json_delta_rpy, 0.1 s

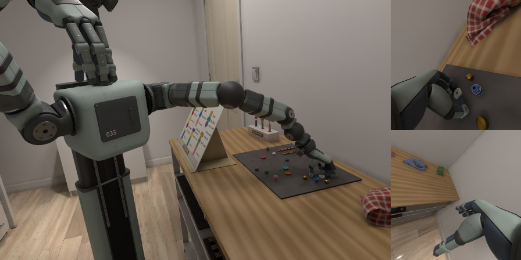R 516 -221 467, 0 0 -100, 100 0 0, 81, tips 13 -10 103, 18 89 104, 3 90 105, -11 90 102. L 577 521 5, 3 -6 -100, -82 -57 1, 15, tips 14 -20 91, 14 -58 92, 6 -37 62, -8 -34 55. Base. Camera 886 -377 482, -70 65 -28, 70 71 -9

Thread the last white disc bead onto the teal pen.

{"left": {"grip": 0.16, "thumb": {"thumb_x": 0.5, "thumb_y": -2.2, "thumb_z": 0.0}, "index": {"index_x": 0.1, "index_y": 1.6, "index_z": 0.0}}}
